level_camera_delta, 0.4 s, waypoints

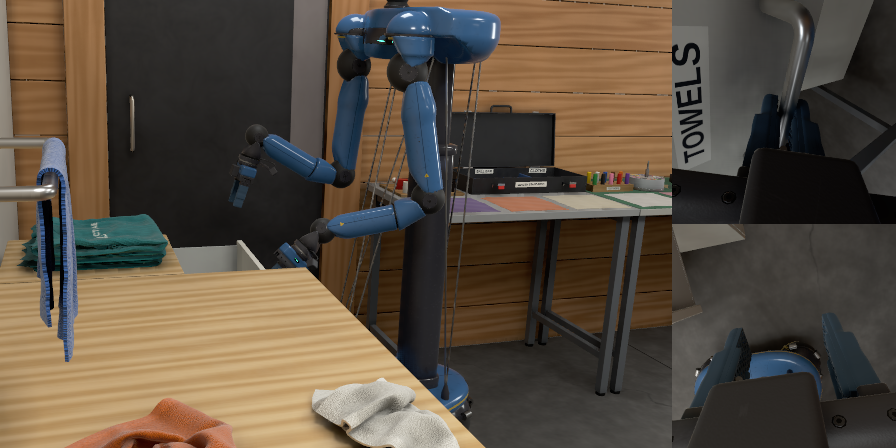R -306 522 2462, -28 96 -9, -32 0 95, 60. L -169 692 2125, -69 68 -24, 64 73 22, 12. Base. Camera 1384, 1 23 97, 100 -4 0

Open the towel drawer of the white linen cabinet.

R501500500 L511500504500501500489 B500500500
